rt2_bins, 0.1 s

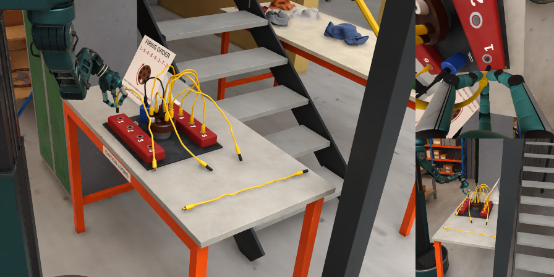R 251 499 991, 23 21 -95, -92 36 -14, 10, tips 0 -13 151, 11 6 151, -12 7 151. Base. Camera 270 -1473 1952, 17 85 -50, 99 -16 6

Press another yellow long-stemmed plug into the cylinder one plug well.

0 128 128 127 129 127 129 222 128 128 128 128 128 128 128 128 128 128 128 128
